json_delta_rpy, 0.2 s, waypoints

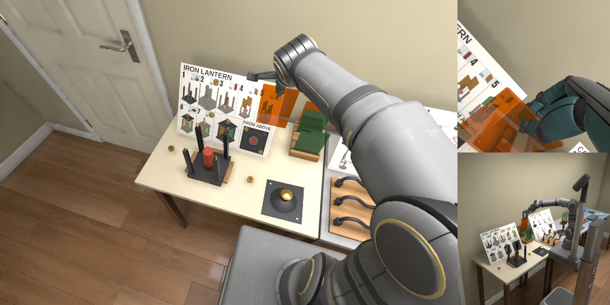R 492 169 363, 12 0 -99, 99 -2 12, 0, tips 13 34 104, 21 44 106, 6 45 105. Base. Head 16 56. Camera 8 179 748, 54 15 -83, 28 -96 0

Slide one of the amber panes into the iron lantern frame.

{"arm": {"position": {"x": -44.4, "y": 59.2, "z": 4.7}, "rotation": {"roll": 0.1, "pitch": 0.2, "yaw": 0.0}, "thumb": {"thumb_x": 4.6, "thumb_y": 33.7, "thumb_z": -20.1}, "index": {"index_x": -5.9, "index_y": -16.7, "index_z": -8.7}, "middle": {"middle_x": -1.6, "middle_y": -13.4, "middle_z": -7.9}}, "base": {"forward": 0.1, "left": -0.2, "turn_left": 0.0}, "head": {"pan": -0.1, "tilt": 0.0}}
